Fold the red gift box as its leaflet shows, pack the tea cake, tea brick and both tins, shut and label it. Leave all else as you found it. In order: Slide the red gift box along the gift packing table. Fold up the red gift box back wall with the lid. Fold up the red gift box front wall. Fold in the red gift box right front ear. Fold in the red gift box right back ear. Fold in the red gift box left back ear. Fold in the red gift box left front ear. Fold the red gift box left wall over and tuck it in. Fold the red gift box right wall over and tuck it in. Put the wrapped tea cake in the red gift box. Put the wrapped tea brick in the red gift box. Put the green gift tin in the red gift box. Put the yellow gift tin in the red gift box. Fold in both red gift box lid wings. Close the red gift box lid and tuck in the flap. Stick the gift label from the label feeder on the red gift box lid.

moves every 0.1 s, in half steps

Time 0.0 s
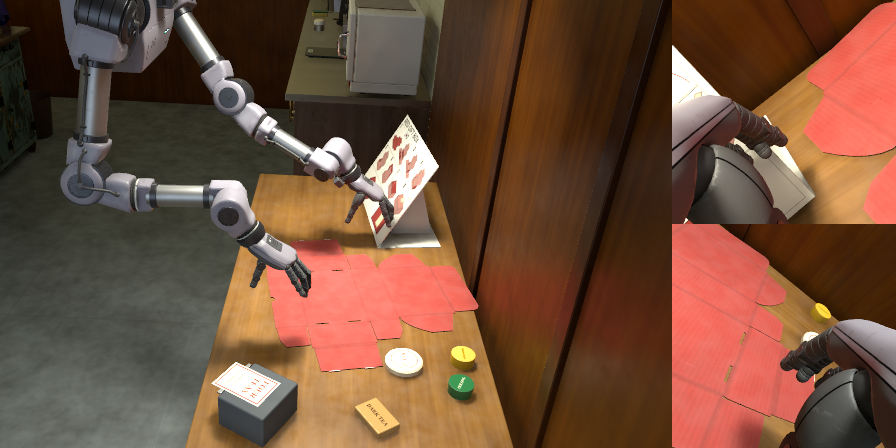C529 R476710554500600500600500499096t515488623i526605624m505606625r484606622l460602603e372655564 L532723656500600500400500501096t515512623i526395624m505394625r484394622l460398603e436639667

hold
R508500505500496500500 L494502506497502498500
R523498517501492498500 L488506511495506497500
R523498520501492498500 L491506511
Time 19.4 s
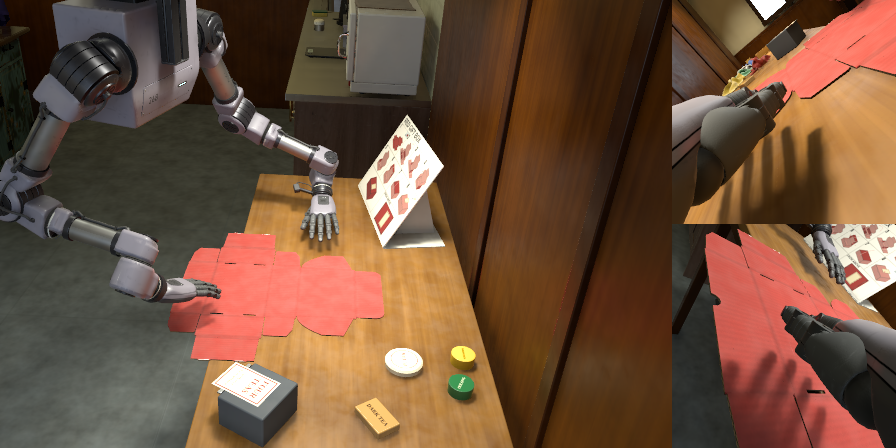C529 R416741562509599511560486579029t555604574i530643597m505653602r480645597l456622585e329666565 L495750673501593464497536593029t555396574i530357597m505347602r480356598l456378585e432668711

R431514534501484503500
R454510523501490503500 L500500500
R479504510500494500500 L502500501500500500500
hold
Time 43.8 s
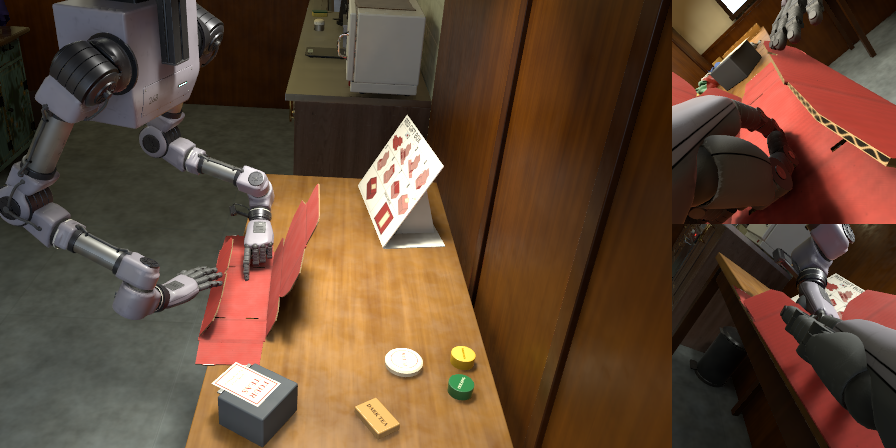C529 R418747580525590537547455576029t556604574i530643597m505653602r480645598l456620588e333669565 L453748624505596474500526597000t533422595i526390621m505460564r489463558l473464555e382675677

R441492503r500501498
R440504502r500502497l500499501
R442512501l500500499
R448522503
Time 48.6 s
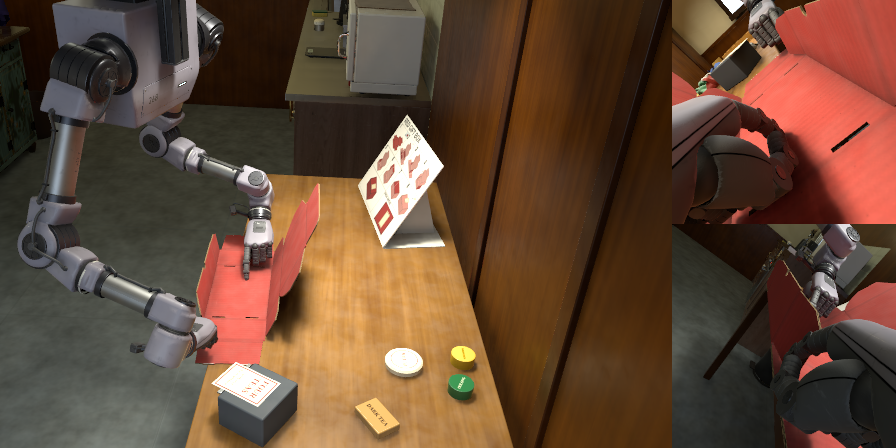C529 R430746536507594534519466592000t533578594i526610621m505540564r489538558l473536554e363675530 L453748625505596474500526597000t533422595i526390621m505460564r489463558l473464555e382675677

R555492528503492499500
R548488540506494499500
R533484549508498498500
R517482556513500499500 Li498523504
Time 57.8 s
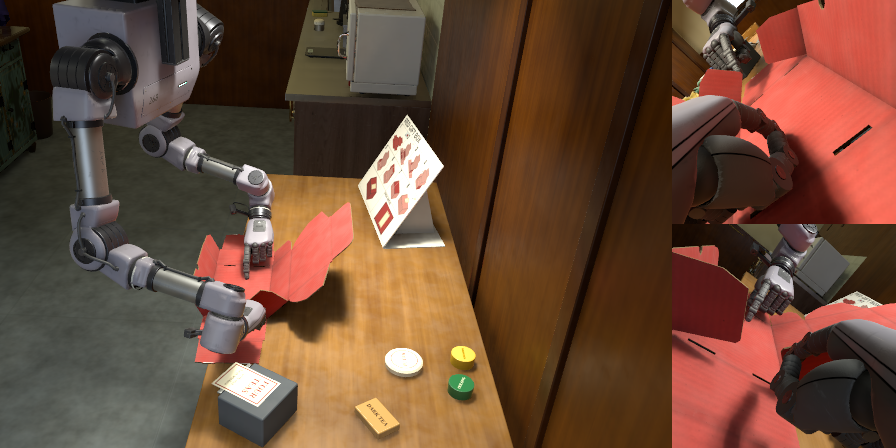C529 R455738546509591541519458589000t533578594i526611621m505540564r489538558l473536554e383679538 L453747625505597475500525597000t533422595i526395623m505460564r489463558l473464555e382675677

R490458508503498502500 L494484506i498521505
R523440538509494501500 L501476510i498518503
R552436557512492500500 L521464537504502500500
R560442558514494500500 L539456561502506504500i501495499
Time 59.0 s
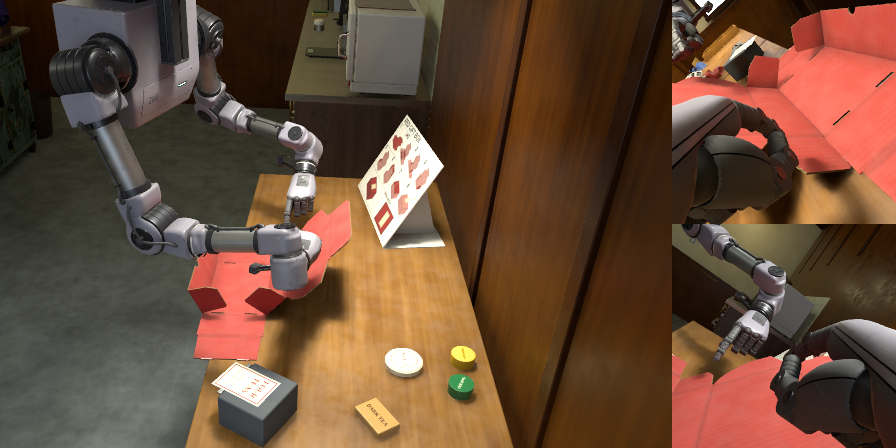C529 R486705575505581559515441579000t533578594i526611621m505540564r489538558l473536554e408677554 L482726659500599484513516598000t533422595i526390621m505460564r489463558l473464555e413664719

R516488512 L594496524495498497500
L596504506492496497500
R498500499 L596512490487494499500
R499500497 L595518478484492499500
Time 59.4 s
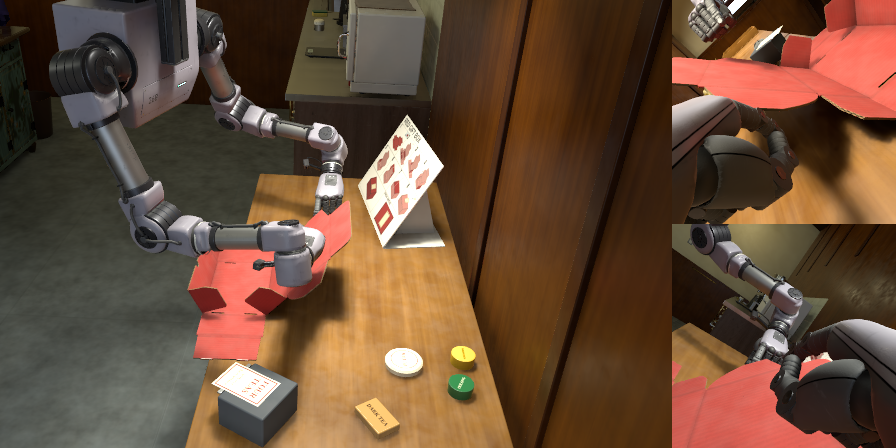C529 R487704576505580559515441579000t533578594i526611621m505540564r489538558l473536554e410677555 L499726660502598478511522597000t533422595i526390621m505460564r489463558l473464555e429666714

L591526468483490501500
L583532463485490505500
L562532471488492507500
L537524486494494506500
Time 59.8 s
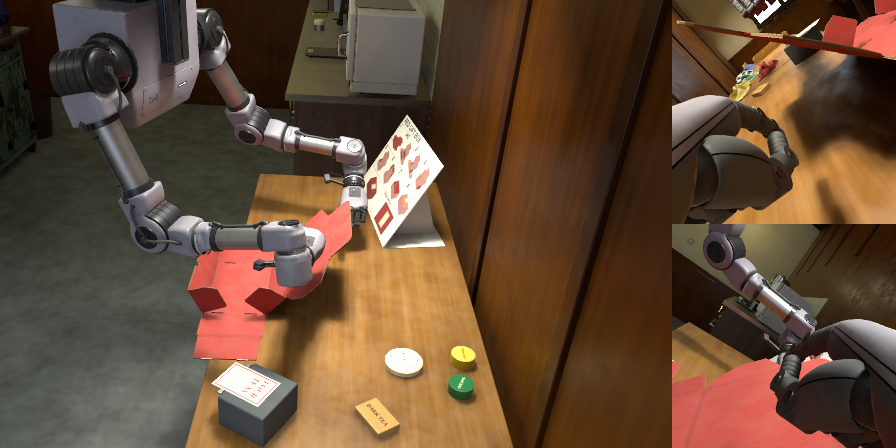C529 R487704576505580559515441579000t533578594i526611621m505540564r489538558l473536554e410677555 L517733652500594466503534594000t533422595i526390621m505460564r489463558l473464555e444670699

L515516498
L506506499502498501500
L500502500
hold
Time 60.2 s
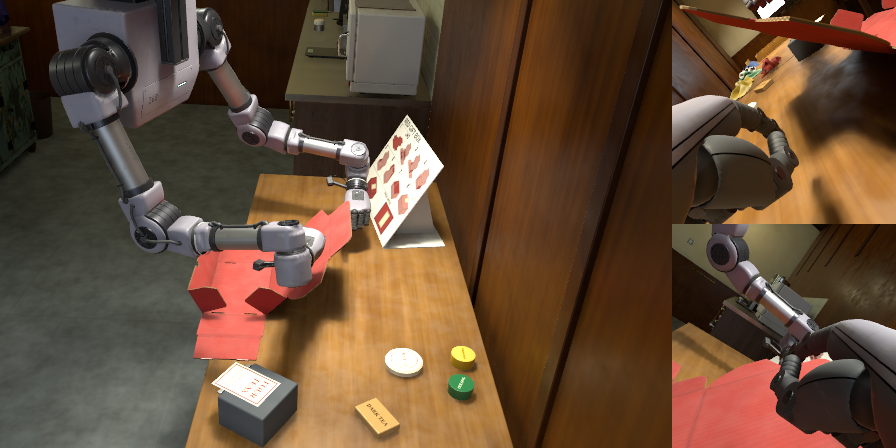C529 R487704576505580559515441579000t533578594i526611621m505540564r489538558l473536554e410677555 L519734652499594466502534594000t533422595i526390621m505460564r489463558l473464555e447670696

hold
hold
R501500498
R502498497
hold
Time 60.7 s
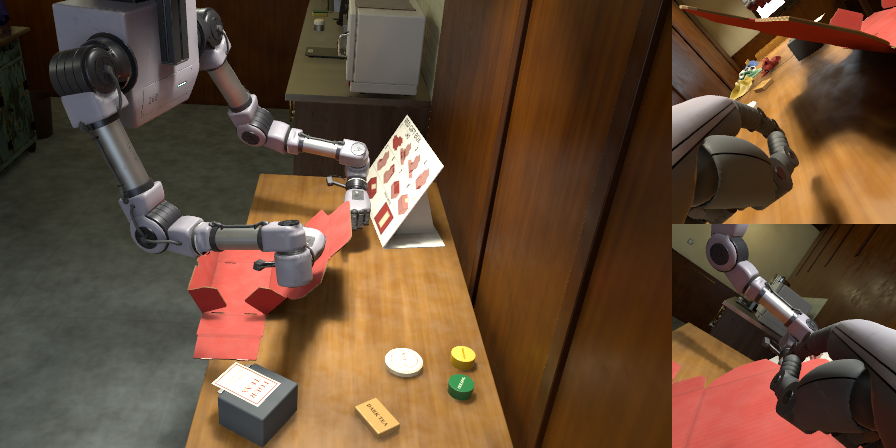C529 R487704575505580559515441579000t533578594i526611621m505540564r489538558l473536554e410676554 L519734652499594467502533594000t533422595i526390621m505460564r489463558l473464555e447670696

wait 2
Rt500498502i500499500
Rt499484516i500498501m500498512r500498505l500499501
Rt493453531i500497502m500510541r501498527l501496515
Rt488426528i500496503m500541557r499520555l499507541
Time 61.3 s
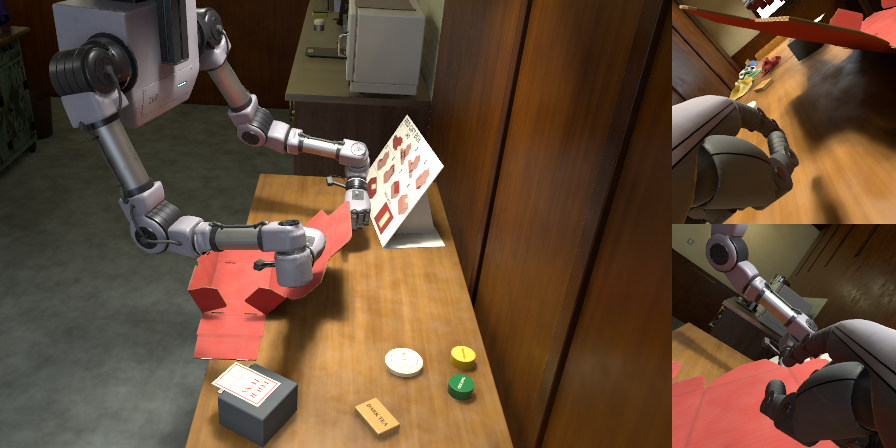C529 R487704575505580559515441579009t530551619i526609623m505541592r490533576l474532563e410676554 L519734652499594467502533594000t533422595i526390621m505460564r489463558l473464555e447670696

Rt485432514m500565546r496556556l492541552
Rt488452499m500555520r495569534l488562535
Rt493477495m500529503r496549509l488556508
Rm500511499r498521499l494528495
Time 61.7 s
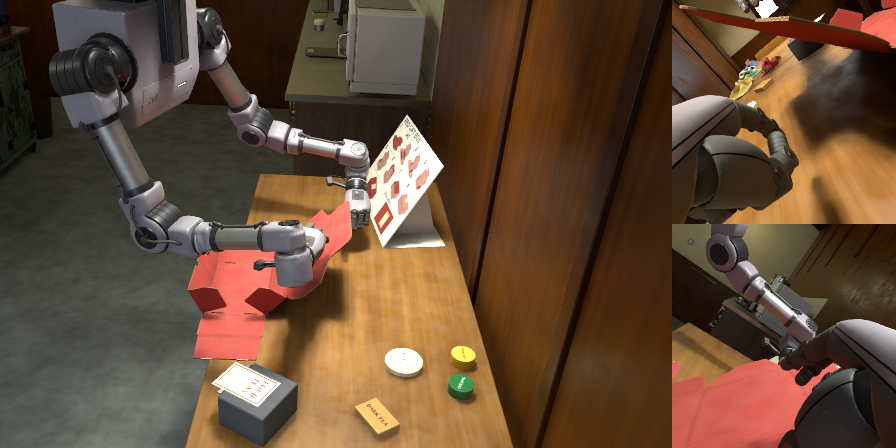C529 R487704575505580559515441579096t516492624i526606624m505602626r485599623l463589609e410676554 L519734652499594467502533594000t533422595i526390621m505460564r489463558l473464555e447670696

Rr499507499l498511496
Rl499505498
Rt500499500l499504498
hold
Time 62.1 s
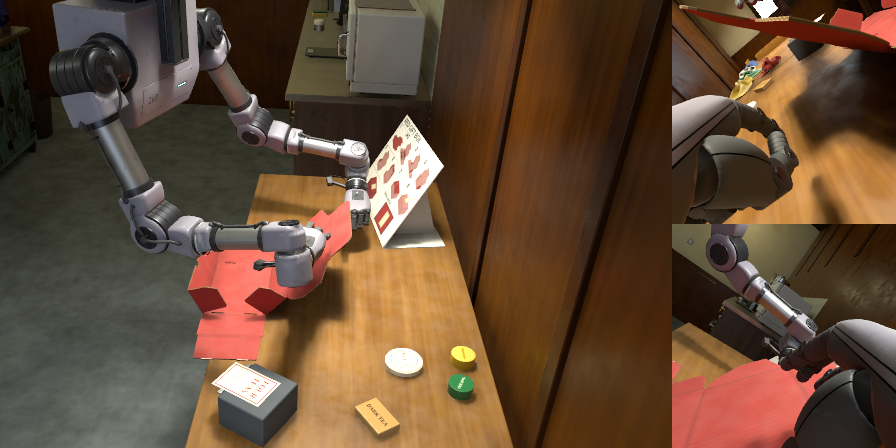C529 R487704575505580559515441579096t515488623i526606624m505606625r484606622l460601604e410676554 L519734652499594467502533594000t533422595i526390621m505460564r489463558l473464555e447670696

B496499502
B486496507
B472492513
B458489518
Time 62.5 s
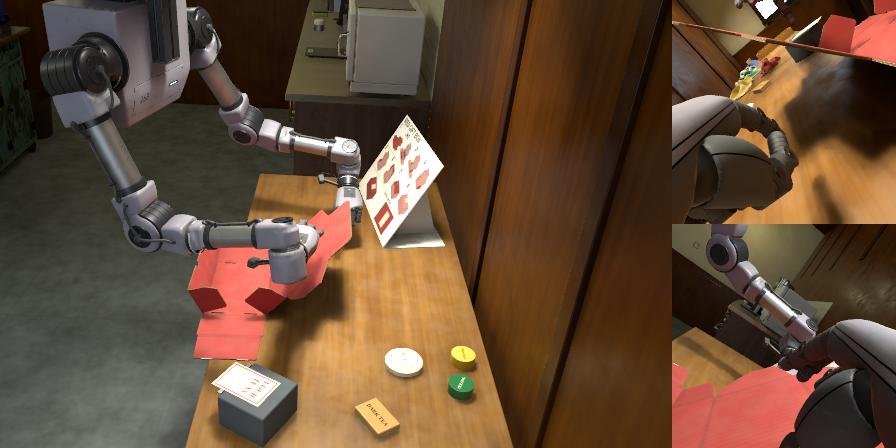C529 R481703578503580559512441580096t515488623i526606624m505607625r484606622l460602603e405676555 L510734656500594467500533594000t533422595i526390621m505460564r489463558l473464555e440670698

B449486522
B444484525
B442483527
B444484526
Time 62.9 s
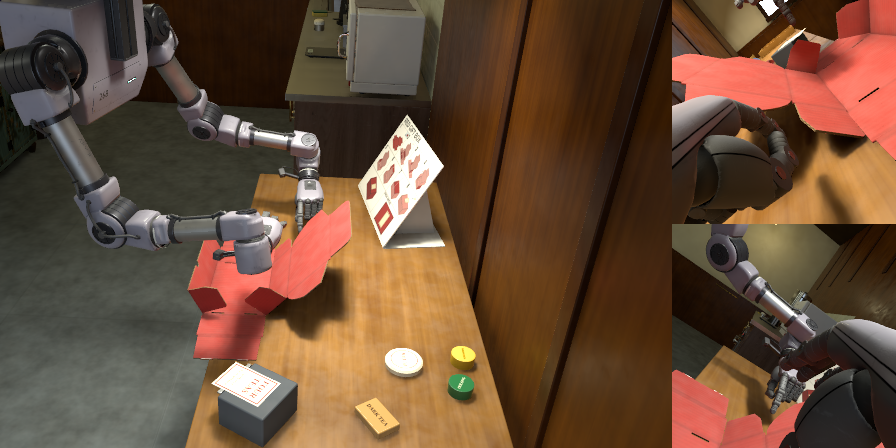C529 R461704585499580560507441580096t515488623i526606624m505607625r484606622l460602603e386676557 L485734665502594467493533594000t533422595i526390621m505460564r489463558l473464555e410670702

B450486523
B460489518
B473492512
B488496505
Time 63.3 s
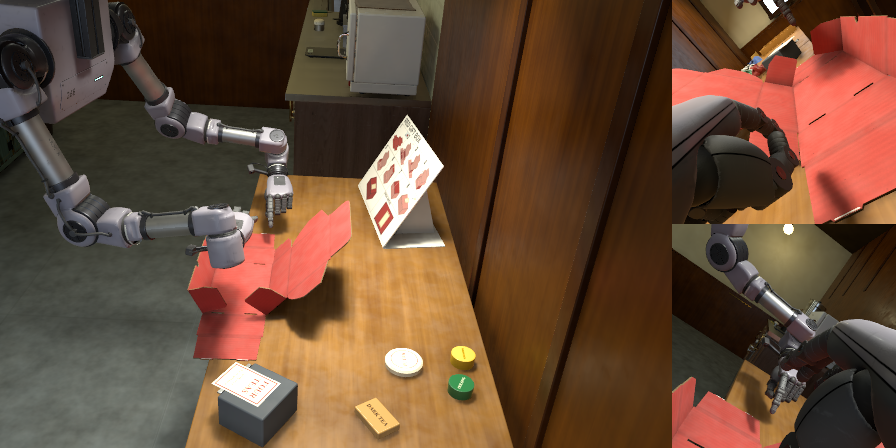C529 R443704591496580559503441580096t515488623i526606624m505607625r484606622l460602603e371676558 L462734671504594467488533593000t533422595i526390621m505460564r489463558l473464555e387670704

hold
hold
hold
hold
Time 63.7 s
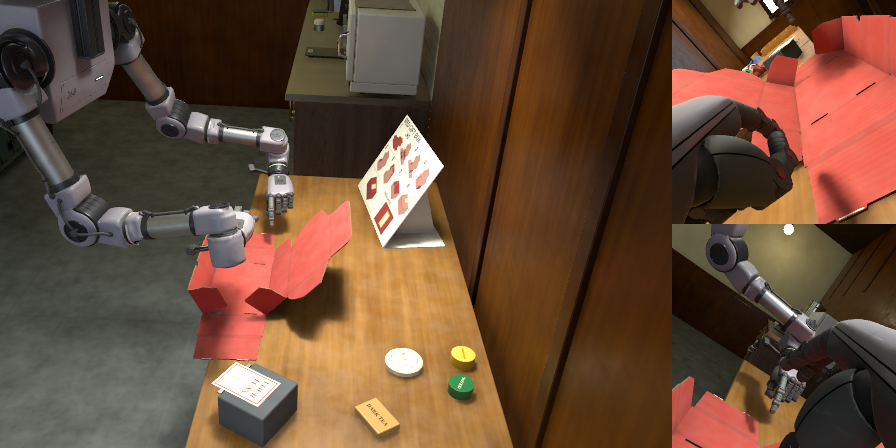C529 R444704590496580559503441580096t515488623i526606624m505607625r484606622l460602603e370676558 L463734671504594467488533594000t533422595i526390621m505460564r489463558l473464555e386670704

hold
hold
hold
B504504499
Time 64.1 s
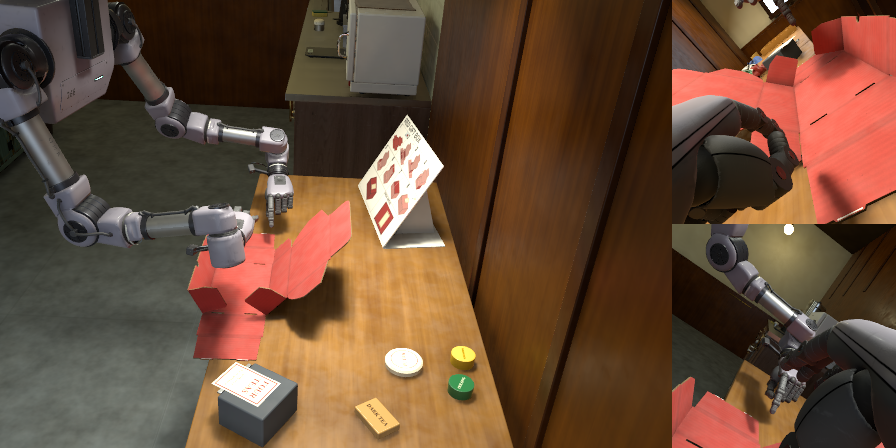C529 R444704590496580559503441580096t515488623i526606624m505607625r484606622l460602603e370676558 L463734671504594467488533593000t533422595i526390621m505460564r489463558l473464555e386670704

B509511497
B512515497
B508511498
hold
